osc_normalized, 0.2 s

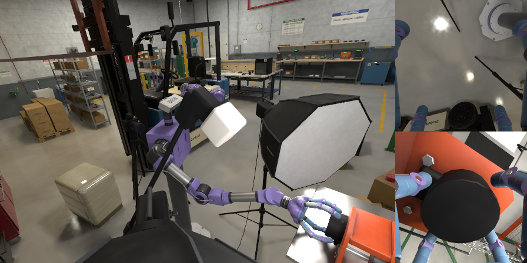R 959 -453 1172, 89 -45 0, -12 -22 97, 126, tips 0 -73 178, 73 0 178, 0 73 178, -72 0 179. L 329 363 1266, 0 0 -100, 0 -100 0, 195, tips 0 110 179, 110 0 179, 0 -110 179, -110 0 179. Camera 614 -1133 1924, -29 86 -42, 96 28 -9

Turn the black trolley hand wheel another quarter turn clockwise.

[0.000, 0.001, -0.004, 0.000, 0.000, 0.000, -0.30, 0.000, 0.000, 0.000, 0.000, 0.000, 0.000, 0.000, 0.000, 0.000, 0.000, 0.000, 0.000, 0.000, 0.000, 0.000, 0.000, 0.000, 0.000, -1.00, 0.000, 0.000, 0.000, 0.000, 0.000, 0.000, 0.000, 0.000, 0.000, 0.000, 0.000, 0.000]
